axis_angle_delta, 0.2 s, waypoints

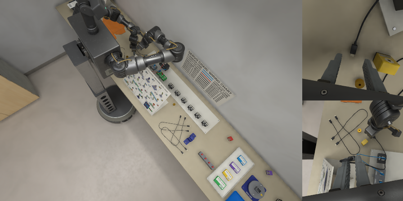R 369 -10 1138, -20 43 -88, 91 41 0, 12. L 419 164 830, 0 0 -100, -57 -82 0, 42. Base. Camera -102 -762 2284, 23 23 -94, 82 -56 6

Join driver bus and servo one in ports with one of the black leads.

right position: -0.1 0.1 0.0; gripper: 0.0
left position: 0.0 0.0 -2.5; rotation: -0.11 -0.08 0.99 0.9; gripper: 3.0
base: 0.0 0.0 0.1
